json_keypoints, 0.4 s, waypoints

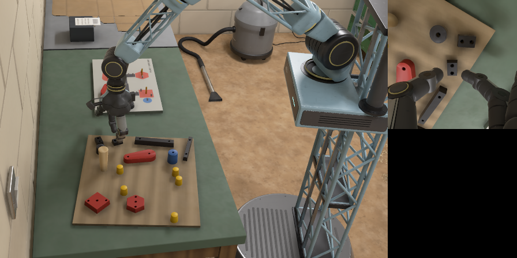R 757 140 919, 0 0 -100, 47 -88 -1, 32, tips 0 -29 176, 30 119 162, 0 27 178, -30 123 159. Base. Camera 540 1535 2031, -3 -79 -61, -100 -3 9
{"arm": {"points": [757.5, 139.9, 1039.3, 744.9, 163.4, 919.4, 769.4, 117.4, 919.1], "thumb": [0.0, -28.7, 175.8], "index": [30.3, 118.7, 162.2], "middle": [0.0, 26.7, 177.8], "ring": [-30.3, 122.7, 158.9]}, "base": [0.0, 0.0, 0.000]}

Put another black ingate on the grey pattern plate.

{"arm": {"points": [756.4, 138.3, 1022.8, 743.9, 162.1, 903.0, 768.4, 115.9, 902.6], "thumb": [0.0, -28.8, 175.8], "index": [30.3, 124.3, 156.5], "middle": [0.0, 26.9, 177.8], "ring": [-30.3, 125.4, 156.2]}, "base": [0.2, 0.0, 0.000]}
